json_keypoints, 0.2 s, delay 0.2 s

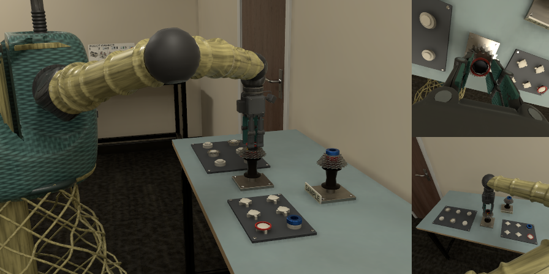R 608 -399 149, 0 1 -100, -21 -98 0, 38. Base. Camera -95 -1577 564, 40 87 -28, 91 -42 -3
{"arm": {"points": [608.3, -399.4, 269.1, 614.5, -370.4, 149.2, 602.1, -427.3, 148.9]}, "base": [0.0, 0.0, 0.000]}

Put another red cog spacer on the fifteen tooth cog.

{"arm": {"points": [608.2, -400.3, 261.0, 613.3, -376.1, 141.1, 603.0, -423.4, 140.9]}}
